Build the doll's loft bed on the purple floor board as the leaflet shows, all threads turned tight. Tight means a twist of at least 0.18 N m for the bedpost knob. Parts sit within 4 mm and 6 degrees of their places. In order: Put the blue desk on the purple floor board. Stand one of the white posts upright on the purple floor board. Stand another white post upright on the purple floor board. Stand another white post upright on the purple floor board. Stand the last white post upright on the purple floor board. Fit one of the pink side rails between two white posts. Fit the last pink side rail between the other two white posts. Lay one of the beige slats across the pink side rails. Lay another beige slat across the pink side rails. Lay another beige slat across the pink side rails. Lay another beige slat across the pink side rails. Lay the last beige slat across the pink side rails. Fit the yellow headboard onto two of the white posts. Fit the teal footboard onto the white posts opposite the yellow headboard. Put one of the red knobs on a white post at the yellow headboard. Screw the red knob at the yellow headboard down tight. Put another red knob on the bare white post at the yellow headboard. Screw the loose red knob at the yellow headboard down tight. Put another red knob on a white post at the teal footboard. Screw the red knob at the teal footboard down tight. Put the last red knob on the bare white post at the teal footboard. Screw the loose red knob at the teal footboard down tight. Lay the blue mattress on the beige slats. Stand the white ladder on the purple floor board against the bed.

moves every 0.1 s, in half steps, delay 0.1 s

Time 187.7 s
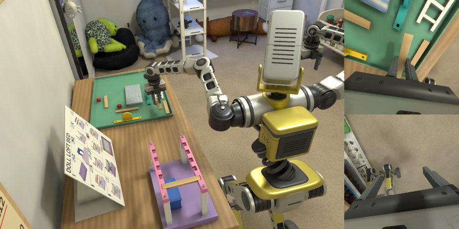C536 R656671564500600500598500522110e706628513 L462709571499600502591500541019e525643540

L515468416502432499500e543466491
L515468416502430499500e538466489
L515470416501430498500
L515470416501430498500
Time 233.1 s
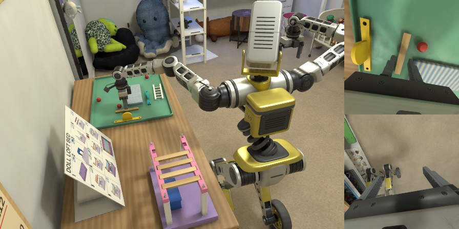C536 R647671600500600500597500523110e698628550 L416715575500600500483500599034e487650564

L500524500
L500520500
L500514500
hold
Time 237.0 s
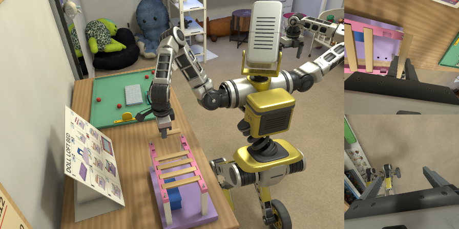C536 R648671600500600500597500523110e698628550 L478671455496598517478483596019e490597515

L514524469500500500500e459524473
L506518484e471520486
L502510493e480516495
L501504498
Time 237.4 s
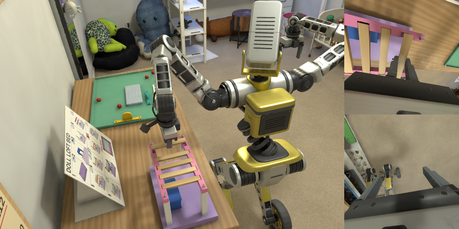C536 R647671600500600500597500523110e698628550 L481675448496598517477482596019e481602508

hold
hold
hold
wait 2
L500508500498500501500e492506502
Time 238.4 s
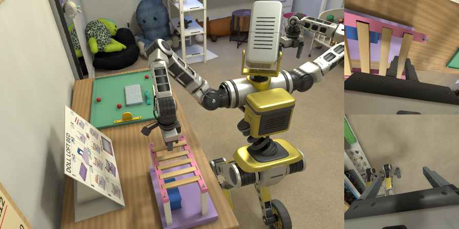C536 R647671600500600500597500523110e698628550 L482678447496599516477483596019e477605508

L499502498
L501504498496500499500
L502506499491500498500
L501506502480500495500
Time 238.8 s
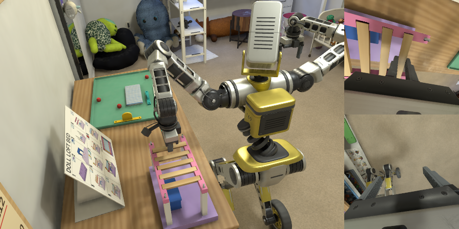C536 R647671600500600500597500523110e698628550 L482679447496599514476485596019e476607508

L498506501473500493500
L500504500482500495500
hold
L500500500
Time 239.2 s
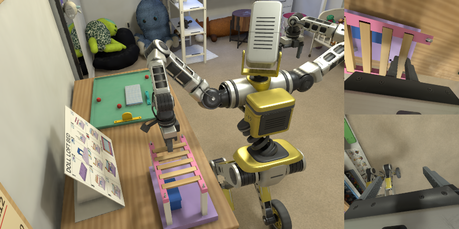C536 R647671600500600500597500523110e698628550 L482680447500600500476500597019e475610517

hold
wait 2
L500504500498500501500
L500506500
hold
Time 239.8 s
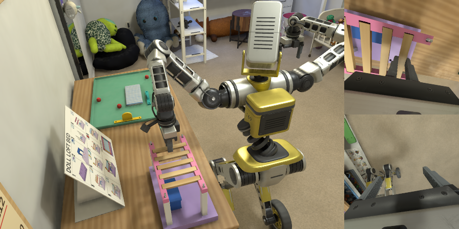C536 R647671600500600500597500523110e698628550 L482680447500600500476500597019e475610517

hold
L500502500500500500515
hold
hold
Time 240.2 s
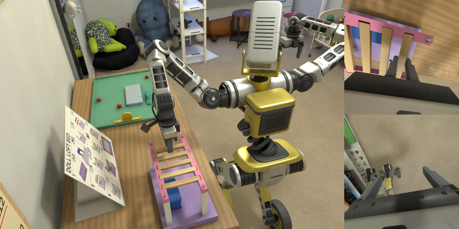C536 R647671600500600500597500523110e698628550 L482681447500600500476500597033e475610517

hold
L500494500
L500484500
L500476500
L500470500
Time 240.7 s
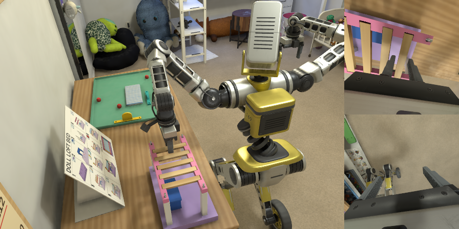C536 R647671600500600500597500523110e698628550 L482679447500600500476500597034e475610518

L500476500
L500490500
hold
L500500500
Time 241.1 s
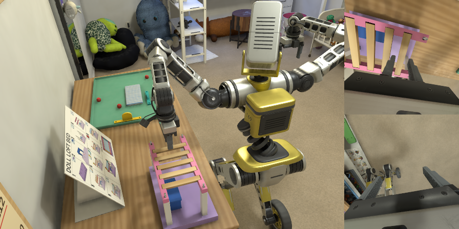C536 R647671600500600500597500523110e698628550 L482675447500600500476500597034e476609519

hold
L495498510500500500494
L485496525
L472498548
L461504566500502500500
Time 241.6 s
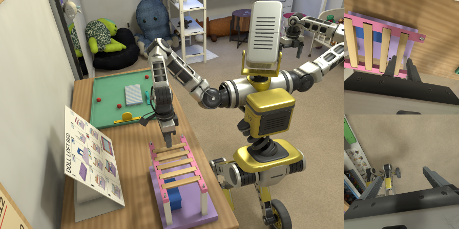C536 R647671600500600500597500523110e698628550 L480674450500600500476500597028e477609521

L451512581
L444522594500502500500
L442528600
L440530601
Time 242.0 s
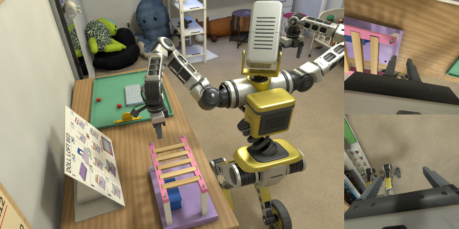C536 R647671600500600500597500523110e698628550 L470677467500600499478501597028e481615539

L440532601502502501500
L439532604
L439530604
L439530604501502502500
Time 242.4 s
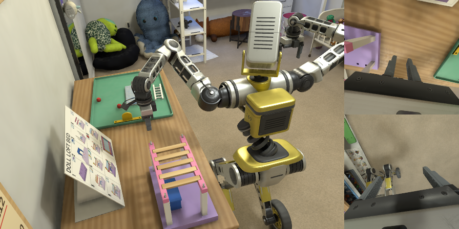C536 R647671600500600500597500523110e698628550 L458683487500600499479501598028e488625555

L438530602
L438530602502502501500
L439528604
L439528604502502501500
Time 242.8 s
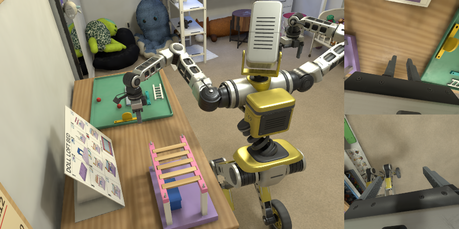C536 R647671600500600500597500523110e698628550 L443691512500600499480501598028e494634563

L439530604
L436530602501502502500
L440526595
L451522581502502501500
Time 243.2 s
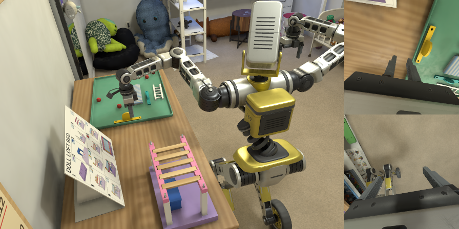C536 R647671600500600500597500523110e698628550 L432697532500600499481501598028e495641567

L462518561
L471512542
L481508527
L490506515
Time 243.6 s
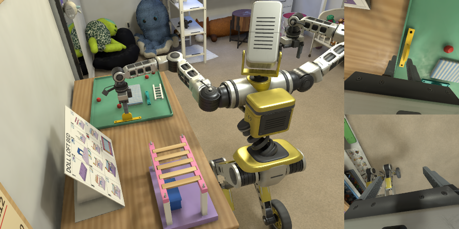C536 R647671600500600500597500523110e698628550 L423702547501600499482501598028e492645566

L494502508
L497500503
hold
hold
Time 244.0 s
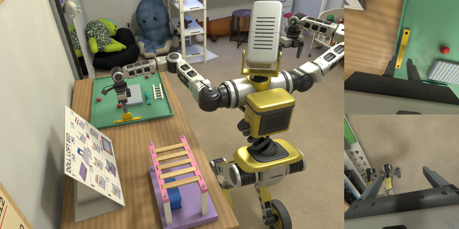C536 R647671600500600500597500523110e698628550 L420703551500600500482500598028e491646566

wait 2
L500510500
L500522500
L500536500
L500542500
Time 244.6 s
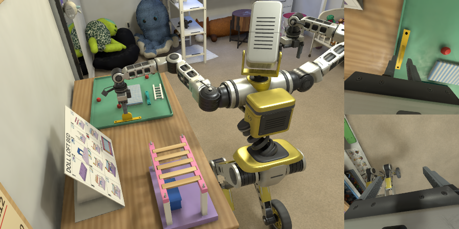C536 R647671600500600500597500523110e698628550 L420706551500600500482500598028e491647566

L500534500
L500524500
L500512500
L500504500500502500500
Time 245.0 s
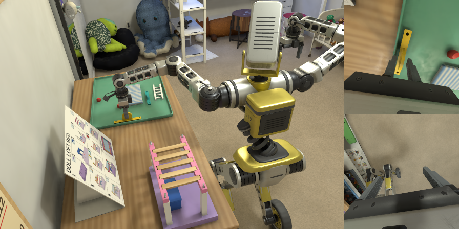C536 R647671600500600500597500523110e698628550 L420713551500600500482500598028e491651566

hold
hold
L500500500500500500472
hold
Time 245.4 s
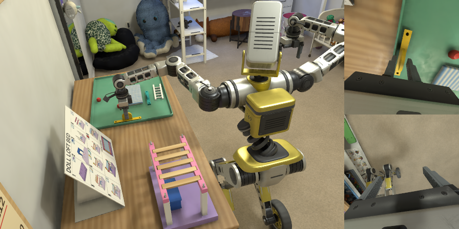C536 R647671600500600500597500523110e698628550 L420714550500600500483500598028e490651566

hold
hold
hold
hold
L500478500
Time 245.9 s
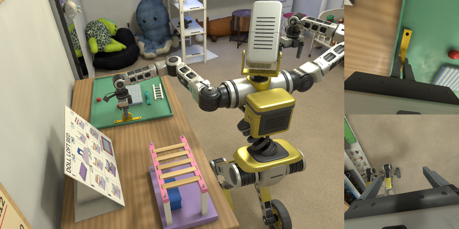C536 R647671600500600500597500523110e698628550 L420714551500600500483500598007e490651566

L501456498
L511442480
L523440458
L537444433500498500500
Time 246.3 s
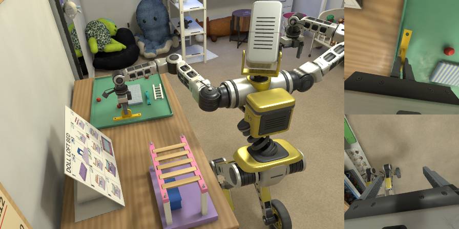C536 R647671600500600500597500523110e698628550 L421707550500600500483500598007e491647566

L547450413
L553454403
L554456401498498499500
L554456401
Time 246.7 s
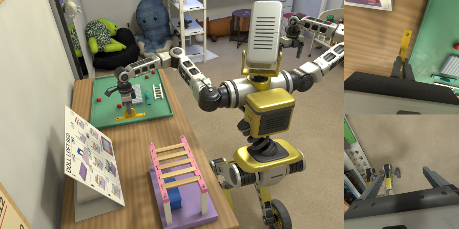C536 R647671600500600500597500523110e698628550 L431694531499600501482499598007e495639566

L554456401
L554454401499498498500
L552454401
L552456401
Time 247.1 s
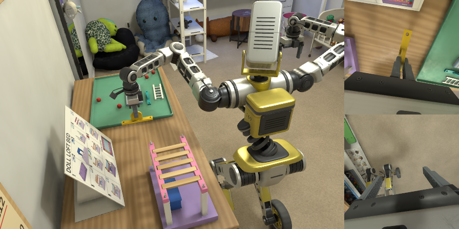C536 R647671600500600500597500523110e698628550 L443684510499600500480500598007e493630561

L554456401
L554456399
L552454399498498501500
L552454399
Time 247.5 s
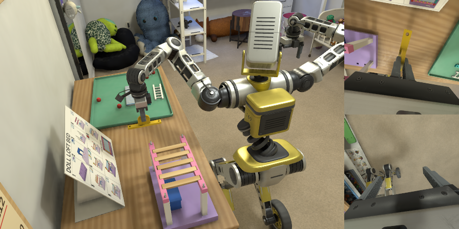C536 R647671600500600500597500523110e698628550 L455674488500600500480500598007e489620552

L554456399499498498500
L554458399
L554464399498498499500
L555476396
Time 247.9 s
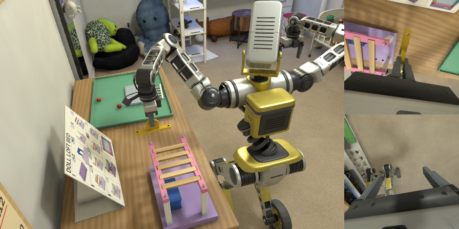C536 R647671600500600500597500523110e698628550 L467665466500600501479499598007e484610536

L554488394
L550494402
L544496414498498499500
L534496432
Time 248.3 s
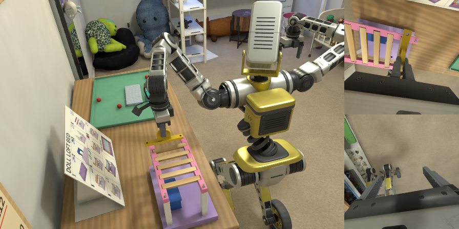C536 R647671600500600500597500523110e698628550 L479661445499600501478499598007e483602516

L525498449
L513498473
hold
hold
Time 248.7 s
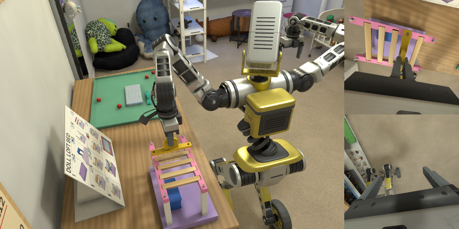C536 R647671600500600500597500523110e698628550 L484661434500600500477500597007e484600506

L500500500
hold
B492500500
B478500500
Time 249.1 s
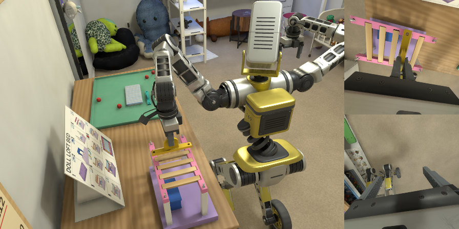C536 R647671600500600500597500523110e698628550 L485661434500600499477501597007e484600506

B463500499
B452500499
B445500499
B444500499
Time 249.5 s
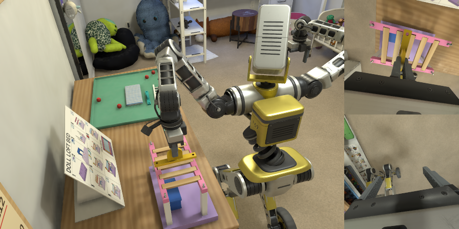C536 R652671583500600500597500523110e701628536 L488661417500600499477501597007e487600492

B449500499
B458500499
B471500499
B486500500
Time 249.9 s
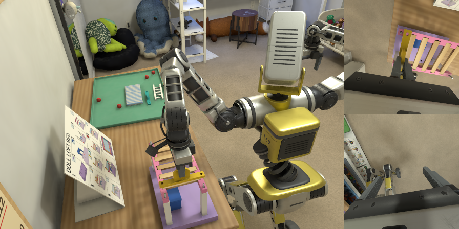C536 R657671562500600500597500523110e707628514 L493661396500600500478500597007e492600470

hold
hold
hold
hold
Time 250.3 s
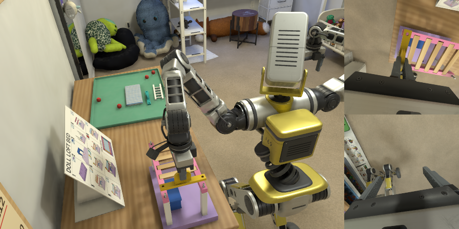C536 R657671561500600500597500523110e708628510 L493661395500600500478500597007e493600467

hold
L501510498
L503518495
L503516497
